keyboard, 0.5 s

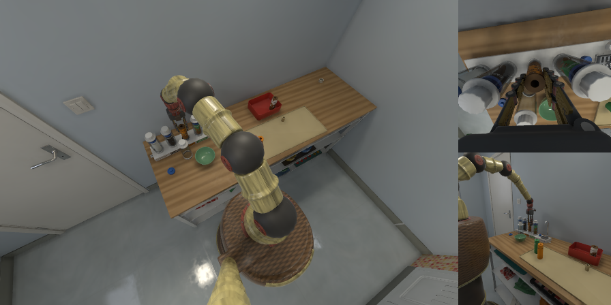R -301 899 661, 0 100 0, 91 0 40, 40. Base. Camera 1054, 0 88 47, 100 -1 0

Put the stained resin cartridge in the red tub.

> d29 r47 s29 e2 x39
